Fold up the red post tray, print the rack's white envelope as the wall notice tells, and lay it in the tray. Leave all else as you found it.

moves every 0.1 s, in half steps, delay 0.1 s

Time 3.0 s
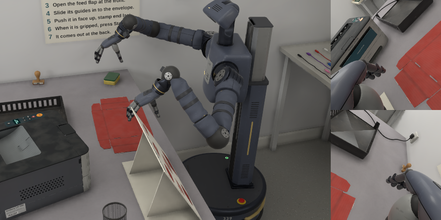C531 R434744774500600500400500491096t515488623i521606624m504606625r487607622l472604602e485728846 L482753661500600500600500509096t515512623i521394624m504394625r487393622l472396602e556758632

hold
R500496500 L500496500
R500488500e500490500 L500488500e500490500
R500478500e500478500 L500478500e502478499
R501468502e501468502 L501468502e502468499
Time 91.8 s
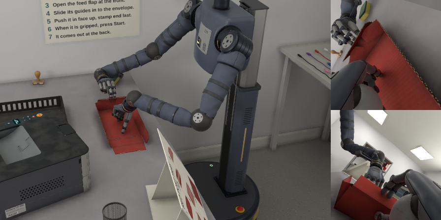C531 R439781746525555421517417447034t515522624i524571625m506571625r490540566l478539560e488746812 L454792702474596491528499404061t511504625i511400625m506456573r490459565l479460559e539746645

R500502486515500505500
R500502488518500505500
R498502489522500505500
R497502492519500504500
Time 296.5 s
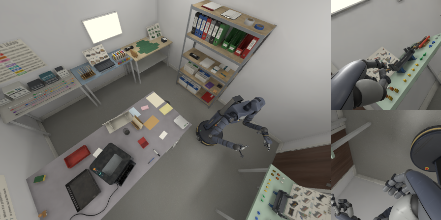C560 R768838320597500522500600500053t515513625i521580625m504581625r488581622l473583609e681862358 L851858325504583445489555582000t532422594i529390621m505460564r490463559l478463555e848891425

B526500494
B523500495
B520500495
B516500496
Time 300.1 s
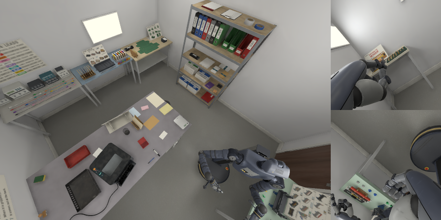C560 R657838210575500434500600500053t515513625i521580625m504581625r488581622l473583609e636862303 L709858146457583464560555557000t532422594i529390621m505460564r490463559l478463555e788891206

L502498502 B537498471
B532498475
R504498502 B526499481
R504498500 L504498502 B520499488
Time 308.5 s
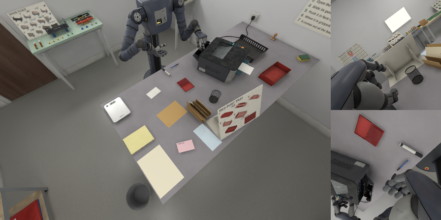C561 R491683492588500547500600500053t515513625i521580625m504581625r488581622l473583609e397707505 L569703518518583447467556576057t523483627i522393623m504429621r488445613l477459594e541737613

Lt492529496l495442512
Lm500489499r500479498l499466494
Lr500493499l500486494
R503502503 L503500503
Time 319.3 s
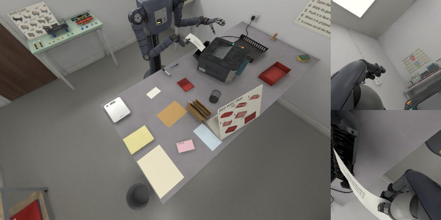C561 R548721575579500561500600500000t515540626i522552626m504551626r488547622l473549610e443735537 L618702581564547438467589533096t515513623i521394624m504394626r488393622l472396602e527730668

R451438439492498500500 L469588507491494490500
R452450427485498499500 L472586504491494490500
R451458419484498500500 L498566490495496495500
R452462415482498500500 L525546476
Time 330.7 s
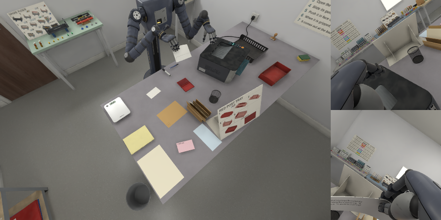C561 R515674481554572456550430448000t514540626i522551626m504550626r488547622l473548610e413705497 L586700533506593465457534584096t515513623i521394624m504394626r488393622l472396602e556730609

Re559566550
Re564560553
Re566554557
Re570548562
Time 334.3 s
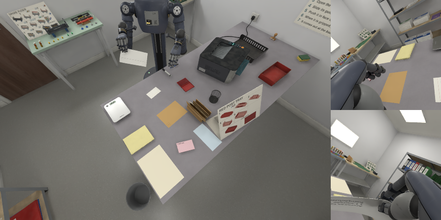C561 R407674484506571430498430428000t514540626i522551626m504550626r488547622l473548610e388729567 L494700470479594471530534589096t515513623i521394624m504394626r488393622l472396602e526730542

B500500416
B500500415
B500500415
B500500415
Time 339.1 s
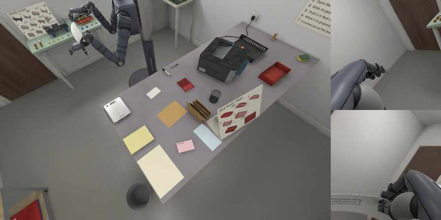C561 R264674590441571462436430468000t515540626i522552626m504550626r488547622l473548610e324729641 L294700506465594504593534516096t515513623i521394624m504394626r488393622l472396602e373730510

B560502531
B562502534
B564502535
B566502536
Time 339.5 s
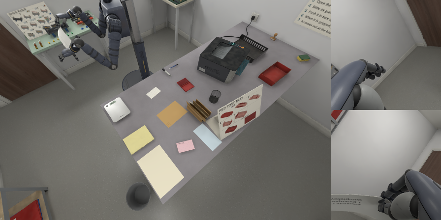C561 R240674567445571456439430462000t515540626i522552626m504550626r488547622l473548610e294729623 L278700486465594501591534525096t515513623i521394624m504394626r488393622l472396602e356730498

B567502537
B569503538
B570503539
B571503538
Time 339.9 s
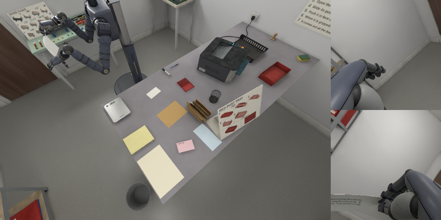C561 R220674541450571451444430456000t515540626i522552626m504550626r488547622l473548610e271729606 L265700465465594497587534535096t515513623i521394624m504394626r488393622l472396602e344730487

B572503538
B574503540
B574503540
B574503540
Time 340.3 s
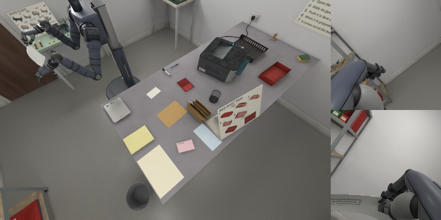C561 R198674507457571445449430449000t514540626i522552626m504550626r488547622l473548610e241729578 L253700438465594493583534545096t515513623i521394624m504394626r488393622l472396602e328730469

B575503540
R502498500 B575503541
B575503541
B575503541
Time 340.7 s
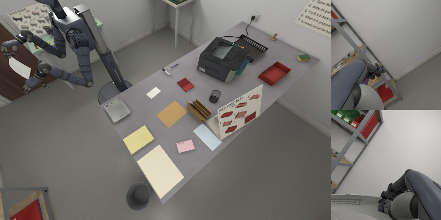C561 R181674470464571440456430443000t514540626i522552626m504550626r488547622l473548610e214729546 L244700408467594488576534555096t515513623i521394624m504394626r488393622l472396602e314730449

L502500500 B575503541
B574503541
B574503540
B573503540
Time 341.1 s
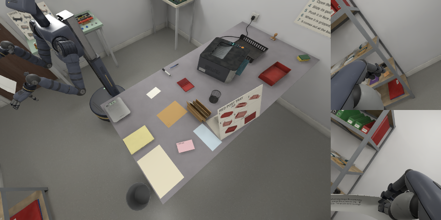C561 R167674425473571435465430437000t514540626i522552626m504550626r488547622l473548610e187729501 L238700373469594484567534566096t515513623i521394624m504394626r488393622l472396602e301730421

B572503539
B571503538
B570503538
B569503537
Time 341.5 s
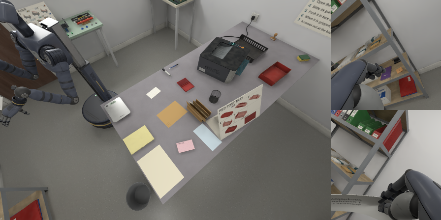C561 R160674386481571433473430434000t514540626i522552626m504550626r488547622l473548610e171729464 L238700343471594480559534574096t515513623i521394624m504394626r488393622l472396602e294730399

B568503536
B566503535
B564503534
B562502532
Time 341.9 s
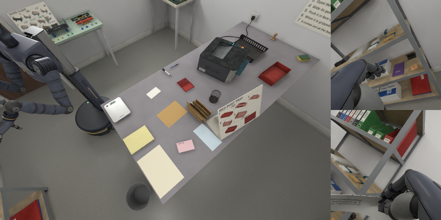C561 R159674349490572431481430431000t514540626i522551626m504550626r488547622l473548610e160729427 L241700315474594477549534580096t515513623i521394624m504394626r488393622l472396602e290730377

B560502530
B558502530
B556502528
B553502526
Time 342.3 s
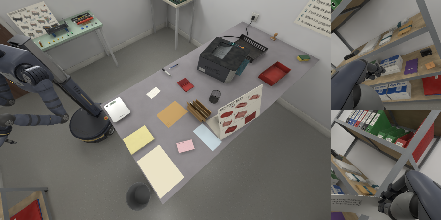C561 R160674320496571430488430429000t514540625i522551626m504551626r488547622l473548610e155729402 L245700294476594474542534584096t515513623i521394624m504394626r488393622l472396602e289730363

B551501525
B548501524
B546501524
B543501522
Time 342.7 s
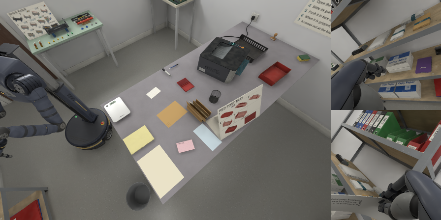C561 R164674292502572430494430429000t514540625i522551626m504551626r488547622l473548610e152729374 L251700273478594472535534587096t515513623i521394624m504394626r488393622l472396602e289730346

B540501519
B537501518
R499498504 L498498502 B534500517
B531500515
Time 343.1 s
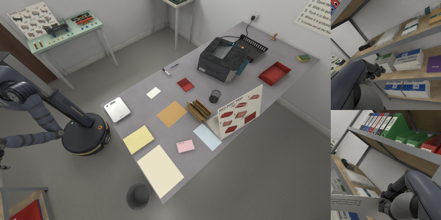C561 R170674269507572430499430428000t514540625i522551626m504551626r488547622l473548610e151729350 L257700257480594471528534590096t515513623i521394624m504394626r488393622l472396602e290730332

B528500514
B525500513
B522500511
B518500510
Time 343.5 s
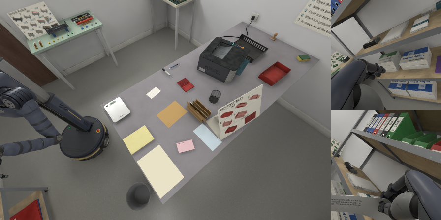C561 R174674253510572431502430428000t514540625i522551626m504551626r488547622l473548610e152729332 L262700245481594470524534591096t515513623i521394624m504394626r488393622l472396602e291730321

B515500508
B511500507
B508500506
B505500505
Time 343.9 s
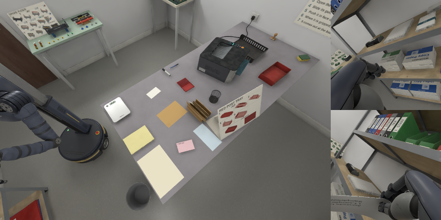C561 R176674246512572431504430428000t514540625i522551626m504551626r488547622l473548610e152729325 L264700240482594470522534591096t515513623i521394624m504394626r488393622l472396602e291730317

hold
hold
hold
hold
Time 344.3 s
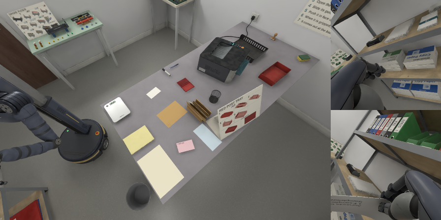C561 R176674245512571431504430428000t514540625i522551626m504551626r488547622l473548610e152729324 L265700239482594469521534592096t515513623i521394624m504394626r488393622l472396602e291730316

hold
hold
B503500502
B510500507
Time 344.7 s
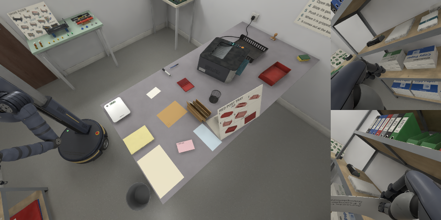C561 R177674245512571431504430428000t514540625i522551626m504551626r488547622l473548610e152729324 L265700239482594469521534592096t515513623i521394624m504394626r488393622l472396602e292730316

B519500514
B528500521
L503504493 B537501527
B544501533
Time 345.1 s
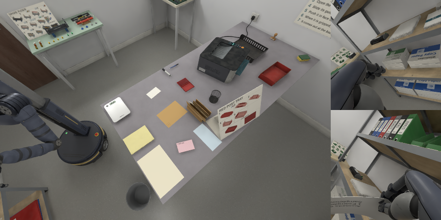C561 R183674234516571432508430429000t514540625i522551626m504551626r488547622l473548610e155729308 L272700233484593468516534593096t515513623i521394624m504394626r488393622l472396602e295730309

R503500497 B550502537
B556502543
B561502547
B565503550
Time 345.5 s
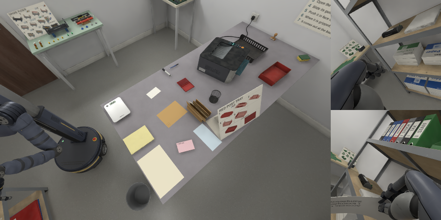C561 R198674211523571434516430430000t514540625i522551626m504551626r488547622l473548610e161729284 L286700219488593467506534594096t515513623i521394624m504394626r488393622l472396602e300730299

R502502498 B567503553
B568503552
L502500502 B568503552
B567503552
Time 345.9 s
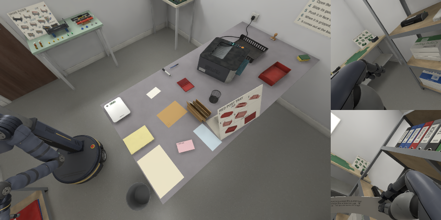C561 R228674175534571439528430434000t514540625i522551626m504551626r488547622l473548610e181729237 L313700199494594465489534593096t515513623i521394624m504394626r488393622l472396602e314730279

B564503550
B560503548
B556503543
L499498504 B550502538
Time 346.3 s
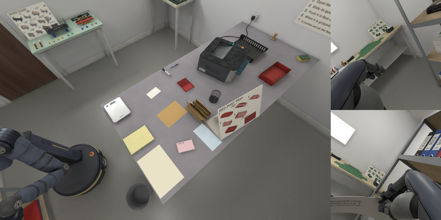C561 R258675150543572445538430439000t514540625i522551626m504551626r488547622l473548610e202729205 L339700187499594465475534591096t515513623i521394624m504394626r488393622l472396602e327730267

B543502532
B535501527
B527501519
L497496503 B518501513
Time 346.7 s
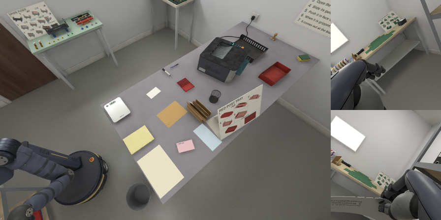C561 R278675138548572449543430443000t514540625i522551626m504551626r488547622l473548610e213729191 L354700182502594465467534588096t515513623i521394624m504394626r488393622l472396602e334730261

R495498503 B509501507
B504501503
L497498503 B507501502
L498500500 B516501503
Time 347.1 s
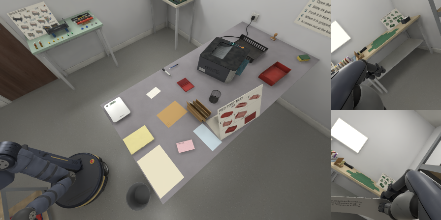C561 R283674134549571450544430444000t514540625i522551626m504551626r488547622l473548610e218729184 L359700180503594465465534587096t515513623i521394624m504394626r488393622l472396602e337730258

B525501502
B532501499
B539500498
B546500499
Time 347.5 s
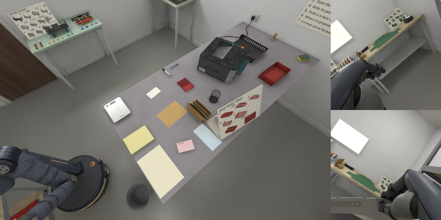C561 R291674124550571451545430444000t514540625i522551626m504551626r488547622l473548610e226729172 L366700171504594465464534587096t515513623i521394624m504394626r488393622l472396602e344730247

B553500501
B558500502
B562500502
B565500503
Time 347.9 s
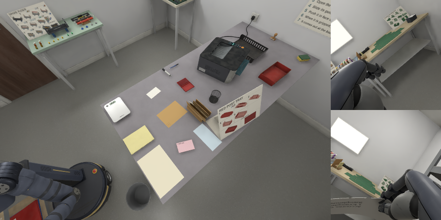C561 R305674104551571452546430445000t514540625i522551626m504551626r488547622l473548610e240729150 L379700152504593465463534586096t515513623i521394624m504394626r488393622l472396602e357730227

B567500504
B569500504
B570500504
B569500505
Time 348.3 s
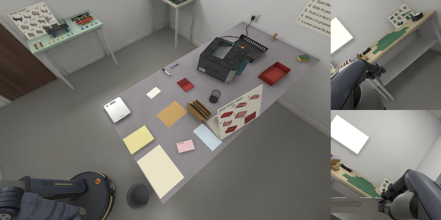C561 R322674079551571452547430446000t514540625i522551626m504551626r488547622l473548610e257729124 L396700128504593465462534586096t515513623i521394624m504394626r488393622l472396602e373730202

B567500505
B565500505
B562500505
B557500505
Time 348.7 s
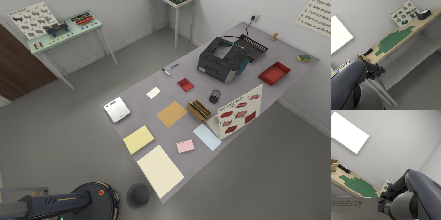C561 R340674054552571453548430446000t514540625i522551626m504551626r488547622l473548610e274729099 L413700104505594465460534585096t515513623i521394624m504394626r488393622l472396602e388730179

B552500504
B546500504
B539500504
B532500503
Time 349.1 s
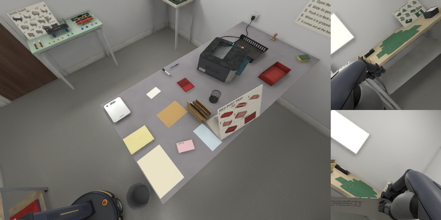C561 R354675036553572454548430447000t514540625i522551626m504551626r488547622l473548610e286729081 L426700087505594465459534585096t515513623i521394624m504394626r488393622l472396602e400730163

B525500502
B517500501
B508500501
B504500503
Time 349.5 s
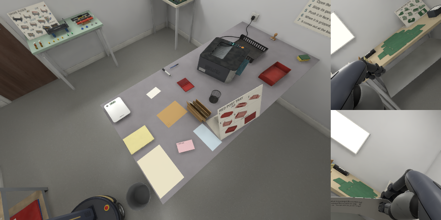C561 R360675028553572454548430447000t514540625i522551626m504551626r488547622l473548610e291729075 L432700080505594465459534585096t515513623i521394624m504394626r488393622l472396602e404730157

B506500509
B513500518
B520500525
L507504496 B527500531
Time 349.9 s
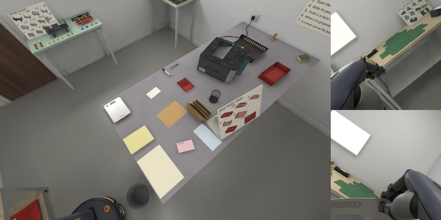C561 R366674027555571456550430449000t514540625i522551626m504551626r488547622l473548610e298729069 L436700081507593465456534583096t515513623i521394624m504394626r488393622l472396602e407730156

R505502497 B534501538
B540501546
R504500501 B545502551
B550502557
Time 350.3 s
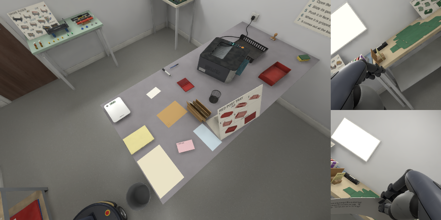C561 R388674023559571462555430454000t514540625i522551626m504551626r488547622l473548610e314729059 L452700084511593466447534578096t515513623i521394624m504394626r488393622l472396602e414730155

B554503562
L502502502 B559503567
B563504571
B565505575
